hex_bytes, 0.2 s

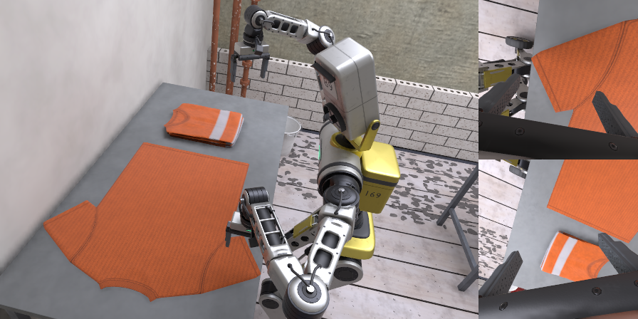R 88 548 1144, 0 100 0, -90 0 -43, 110. L 110 860 632, 0 100 0, -98 0 20, 105. Base. Camera 1778, 6 63 77, 99 -10 0

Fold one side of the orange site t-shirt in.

8037E99F97FE7FB8DE1E48067E685E8008008001E4800800800
